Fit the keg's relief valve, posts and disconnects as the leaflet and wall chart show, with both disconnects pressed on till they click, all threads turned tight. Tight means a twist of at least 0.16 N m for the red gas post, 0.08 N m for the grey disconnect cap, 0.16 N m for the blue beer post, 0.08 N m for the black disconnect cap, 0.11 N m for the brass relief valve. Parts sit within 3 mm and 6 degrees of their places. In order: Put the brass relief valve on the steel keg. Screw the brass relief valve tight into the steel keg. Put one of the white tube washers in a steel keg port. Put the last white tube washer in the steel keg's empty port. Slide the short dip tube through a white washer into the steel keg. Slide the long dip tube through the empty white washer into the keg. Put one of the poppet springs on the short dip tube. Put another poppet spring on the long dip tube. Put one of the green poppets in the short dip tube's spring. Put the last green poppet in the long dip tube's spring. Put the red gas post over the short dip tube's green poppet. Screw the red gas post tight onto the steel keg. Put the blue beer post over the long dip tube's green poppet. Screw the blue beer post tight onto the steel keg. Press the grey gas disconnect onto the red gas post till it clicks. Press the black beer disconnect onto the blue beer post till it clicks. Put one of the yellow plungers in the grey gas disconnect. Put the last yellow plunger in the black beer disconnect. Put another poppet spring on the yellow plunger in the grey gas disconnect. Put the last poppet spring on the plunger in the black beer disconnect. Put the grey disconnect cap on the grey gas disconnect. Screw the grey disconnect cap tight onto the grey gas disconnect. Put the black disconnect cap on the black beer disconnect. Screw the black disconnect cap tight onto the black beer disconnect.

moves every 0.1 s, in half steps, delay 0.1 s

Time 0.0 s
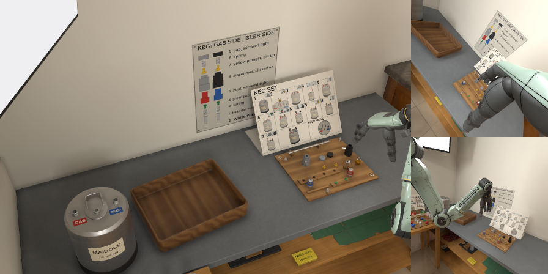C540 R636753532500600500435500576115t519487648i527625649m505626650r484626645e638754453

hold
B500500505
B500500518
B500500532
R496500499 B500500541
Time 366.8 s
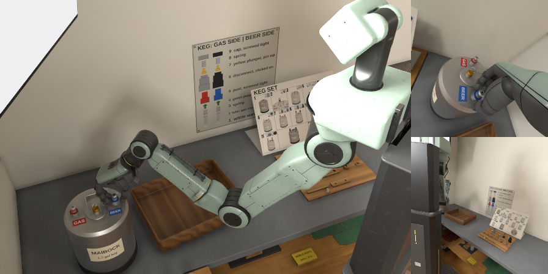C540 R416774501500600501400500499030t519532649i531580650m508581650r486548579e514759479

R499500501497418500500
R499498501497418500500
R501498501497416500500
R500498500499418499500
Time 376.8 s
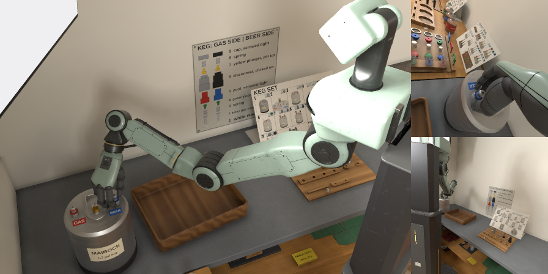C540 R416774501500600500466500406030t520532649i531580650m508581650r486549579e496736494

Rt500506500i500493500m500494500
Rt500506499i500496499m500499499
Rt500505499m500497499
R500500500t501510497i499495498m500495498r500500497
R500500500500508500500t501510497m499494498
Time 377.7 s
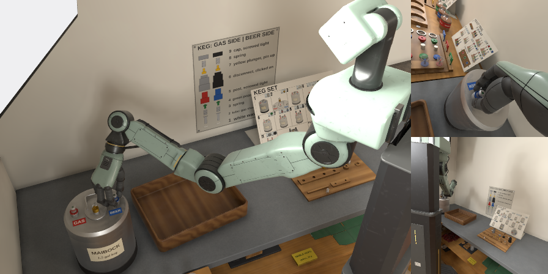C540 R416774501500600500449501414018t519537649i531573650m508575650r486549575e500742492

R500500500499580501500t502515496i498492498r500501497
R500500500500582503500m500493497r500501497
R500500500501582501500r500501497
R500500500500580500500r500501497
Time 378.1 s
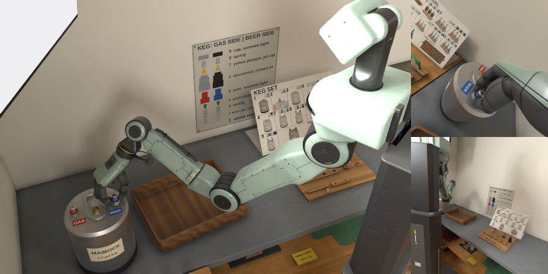C540 R416774501500600500409500459018t519537649i531574650m508574650r486550571e511755485

R500500500500580500500
R500498500501580499500r500501498
R500498500501578499500
R501500501503578500500
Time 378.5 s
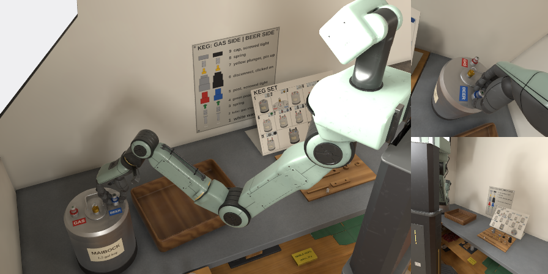C540 R416774501500600499402500521018t520537649i531574650m508574650r486551568e516761475

R501500501503580500500
R501498501501580499500
R501498501501580499500
R500500503501582499500
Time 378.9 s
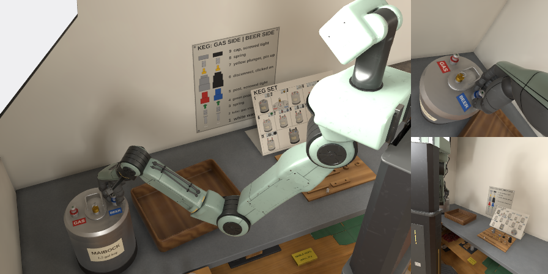C540 R416774501500600499438500578018t520537649i531574651m508574650r486551567e510759466

R501498501501584499500
R501498501501578499500t501511497i499494498m500495498
R501500501501550499500t500503499i500498499m500499499
R503500503501518499500t499500500i500501500m500501500
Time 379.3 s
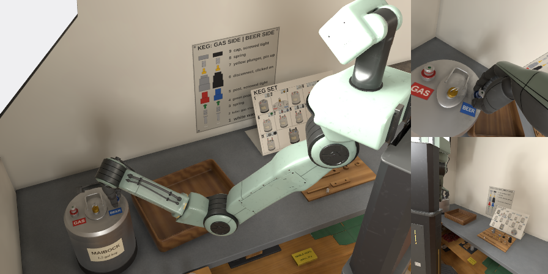C540 R416774501500600500488500599018t520537649i531574650m508574650r486551567e502752463

R503498503500504500500t500500499m500501500
R501498501500492500500t500501500i500502500m500502500
R500500500500460500500t501500500
R500502500500430500500t500498500i500503500m500504500
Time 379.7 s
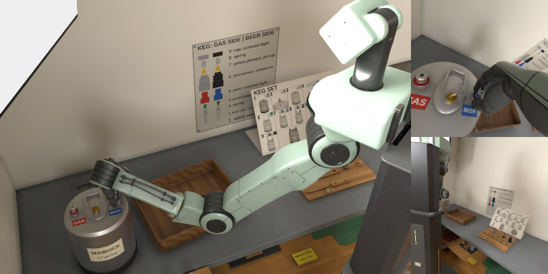C540 R416774501500600500490500600022t520534649i531576650m508576650r486551567e502753463

R501500501500420500500t500495500i500506500m500505500r500499504
R501498501499418501500r500499506
R500500500499416501500t500499500i500503500r500499506
R500500500499418501500r500499507
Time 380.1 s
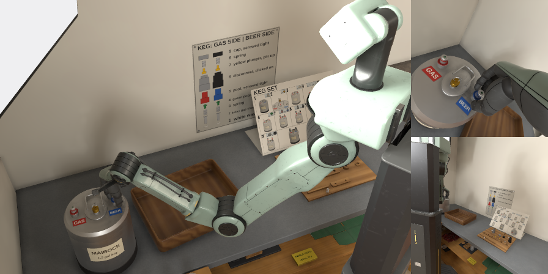C540 R416774501501600500441500581031t520530649i531581650m508580650r486550571e511759466

R500500500499418501500i500499500r500499506
R500498500499418501500t500501500r500499505
R500498500499420501500
R500498500499420501500
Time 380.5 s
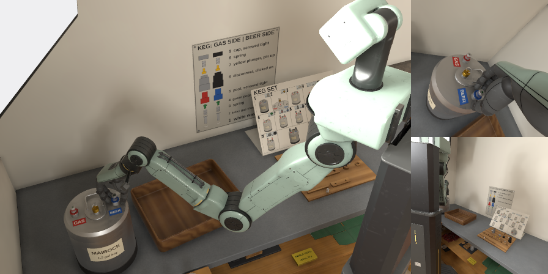C540 R416774501501600501405501531031t520531649i531581650m508581650r487549579e515761473

R500500500497418500500
R497498500496418502500
R499498501496418502500
R500498500499416501500
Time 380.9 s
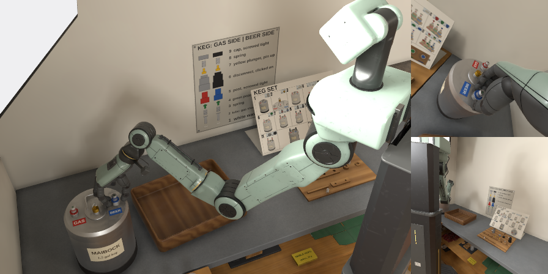C540 R416774501501600501405501470030t520531649i531580650m508581650r487549580e512756483

R500498500499418501500
R499498499497422500500
R500498500499426499500
R499496501500434500500t500503500i500497500m500498500
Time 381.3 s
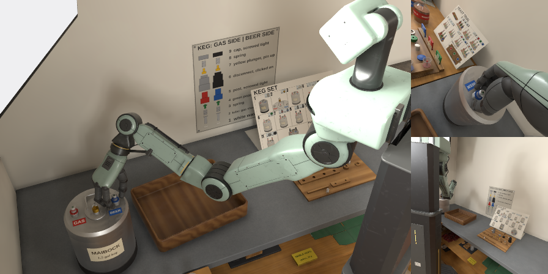C540 R416774501500600500447500416030t520531649i531580650m508581650r487549580e499741492

R500496500499456501500t500506500i500494500m500495500
R501498499499482499500t500506500i500493500m500495500
Rt499506500i500493500m500495500
R500498500500504500500t499501500i499493500m500499500
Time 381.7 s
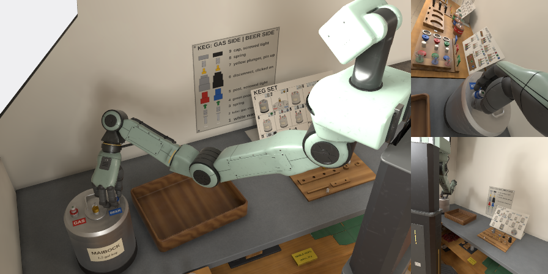C540 R416774501500600500472500404022t520536649i531575650m508577650r487549580e495734494

R500500500500530500500t500505498i499497499m500498499
R500500500500556500500t501511497i499496498m500496498r500500497
R499500501501568501500t502515495i499495497m500494497r500500496
R499500501501576501500t502516495i499493497m500494497
